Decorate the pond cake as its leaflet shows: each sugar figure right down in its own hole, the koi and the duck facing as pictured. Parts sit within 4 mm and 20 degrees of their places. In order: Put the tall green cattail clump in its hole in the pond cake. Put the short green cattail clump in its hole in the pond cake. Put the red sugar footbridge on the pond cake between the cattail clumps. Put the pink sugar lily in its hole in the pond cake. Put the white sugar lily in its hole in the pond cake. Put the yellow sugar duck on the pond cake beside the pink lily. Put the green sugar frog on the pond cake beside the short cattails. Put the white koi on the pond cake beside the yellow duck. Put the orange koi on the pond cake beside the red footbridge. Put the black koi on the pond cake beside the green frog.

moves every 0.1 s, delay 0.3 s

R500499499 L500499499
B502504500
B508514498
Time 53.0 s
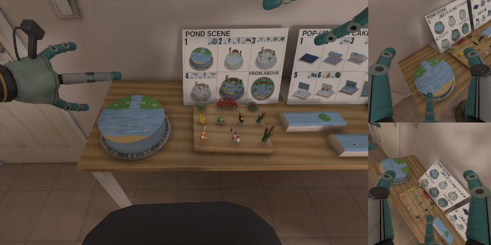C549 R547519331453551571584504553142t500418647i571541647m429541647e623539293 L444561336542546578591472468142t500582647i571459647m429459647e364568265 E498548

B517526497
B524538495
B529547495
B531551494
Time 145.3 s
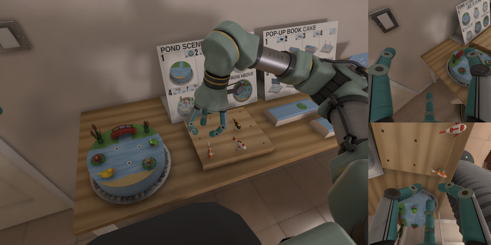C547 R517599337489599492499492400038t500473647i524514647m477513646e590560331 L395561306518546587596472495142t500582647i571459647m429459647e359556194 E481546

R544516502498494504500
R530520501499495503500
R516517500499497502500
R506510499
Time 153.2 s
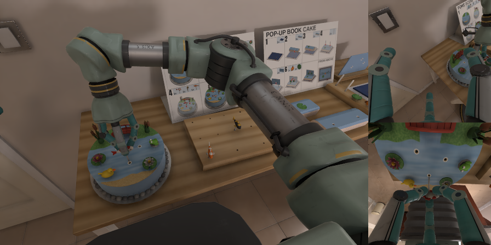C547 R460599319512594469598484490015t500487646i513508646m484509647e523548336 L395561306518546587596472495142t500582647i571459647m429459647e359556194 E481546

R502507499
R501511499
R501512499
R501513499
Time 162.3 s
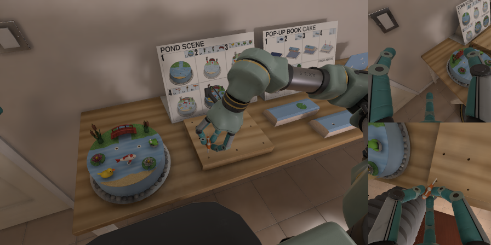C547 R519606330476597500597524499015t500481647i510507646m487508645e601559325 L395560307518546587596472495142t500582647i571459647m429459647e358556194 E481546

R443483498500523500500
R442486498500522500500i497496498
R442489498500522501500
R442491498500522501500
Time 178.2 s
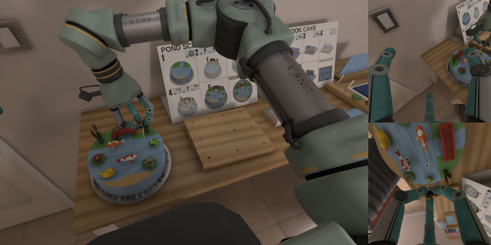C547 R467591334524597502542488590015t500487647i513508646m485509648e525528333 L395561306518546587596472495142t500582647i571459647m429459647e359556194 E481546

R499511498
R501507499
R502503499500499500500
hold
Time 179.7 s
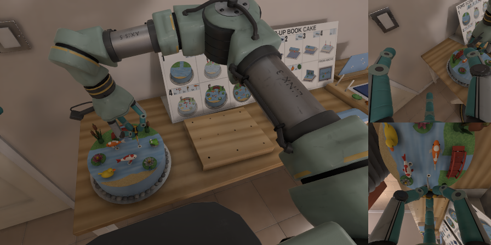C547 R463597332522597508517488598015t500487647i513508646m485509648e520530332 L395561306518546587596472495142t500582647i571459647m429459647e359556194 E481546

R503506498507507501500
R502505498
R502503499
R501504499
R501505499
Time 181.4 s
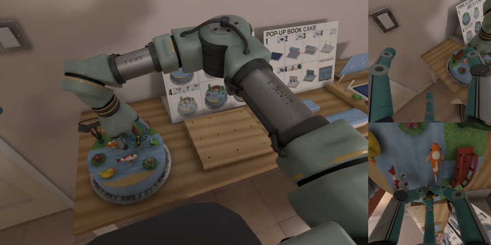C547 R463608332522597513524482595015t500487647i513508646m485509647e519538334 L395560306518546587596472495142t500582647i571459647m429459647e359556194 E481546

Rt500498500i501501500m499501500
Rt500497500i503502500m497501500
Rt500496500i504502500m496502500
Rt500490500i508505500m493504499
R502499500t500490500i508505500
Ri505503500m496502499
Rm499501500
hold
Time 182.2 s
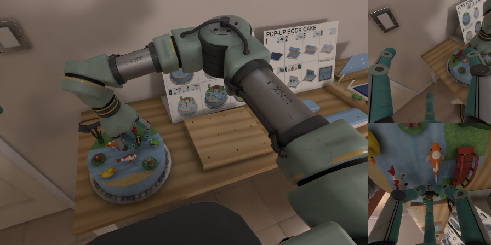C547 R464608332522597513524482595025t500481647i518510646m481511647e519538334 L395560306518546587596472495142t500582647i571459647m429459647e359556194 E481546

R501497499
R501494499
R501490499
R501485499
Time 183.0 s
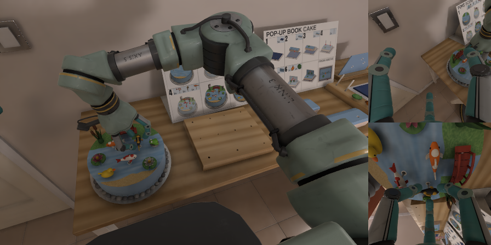C547 R463605332522597513524482595036t500474647i523513646m477513647e520536333 L395560306518546587596472495142t500582647i571459647m429459647e359556194 E481546

R518476505508507518500e545502511
R521480507508508520500e550508511
R524484509507508521500
R526488509506508521500
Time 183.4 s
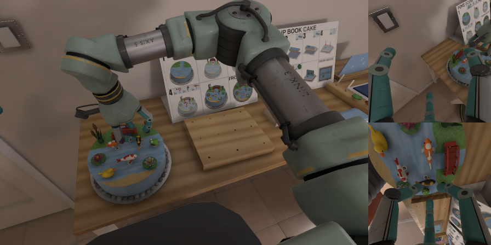C547 R465598333514598516529480594036t500474647i523513646m477513647e528532335 L395560306518546587596472495142t500582647i571459647m429459647e359556194 E481546

R527490509506508520500
R527492510505508520500
R527494510505508521500
R528495510504507522500
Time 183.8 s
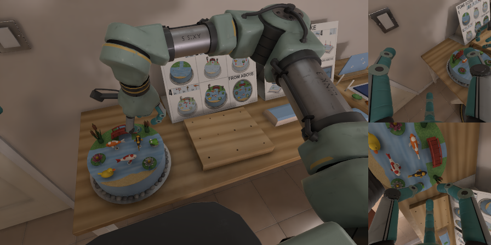C547 R471591336491596525543481588036t500474647i523513646m477513647e547535339 L395560306518546587596472495142t500582647i571459647m429459647e359556194 E481546

R528497510504507522500
R528497511503507521500
R527497510503506521500
R525496509503506522500
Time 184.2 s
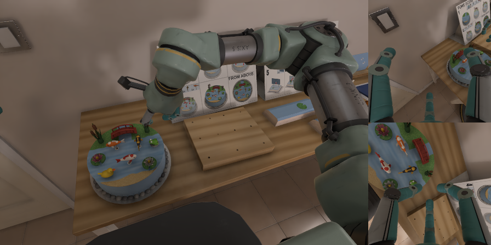C547 R481588341467588534557490581036t500474647i523513646m477513647e568543338 L395560306518546587596472495142t500582647i571459647m429459647e359556194 E481546

R521497507503505521500
R517497506502504517500
R511497504501502512500
hold
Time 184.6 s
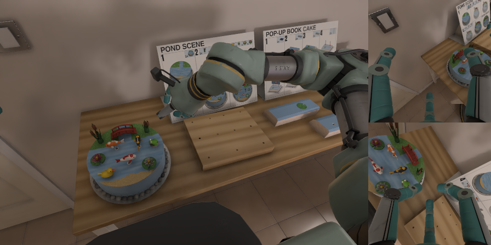C547 R489587345447575541565504576036t500474647i523513646m477513647e588554332 L395560306518546587596472495142t500582647i571459647m429459647e359556194 E481546

hold
R500499499
hold
hold
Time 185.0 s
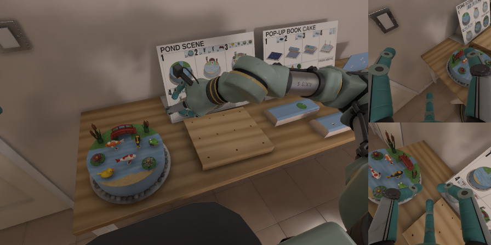C547 R493586347437565544566514574036t500474647i523513646m477513647e599561326 L395560307518546587596472495142t500582647i571459647m429459647e358556194 E481546

hold
hold
hold
R500499499
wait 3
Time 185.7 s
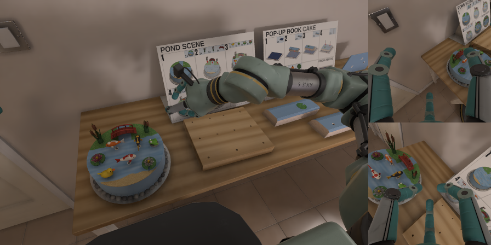C547 R493586347437564544566514574036t500474647i523513646m477513647e599561326 L395560307518546587596472495142t500582647i571459647m429459647e359556194 E481546

hold
hold
hold
hold
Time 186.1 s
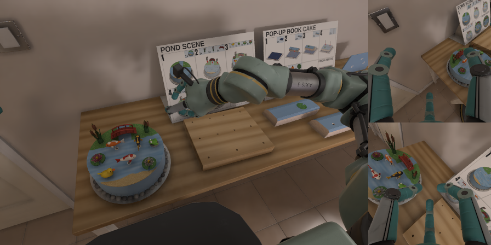C547 R493586347437564544566514574036t500474647i523513646m477513647e599561326 L395560307518546587596472495142t500582647i571459647m429459647e359556194 E481546

hold
hold
hold
hold
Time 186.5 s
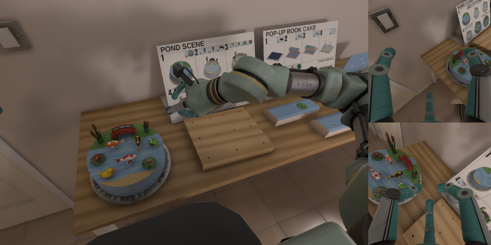C547 R493586347437564544566514574036t500474647i523513646m477513647e599561326 L395560307518546587596472495142t500582647i571459647m429459647e359556194 E481546

done
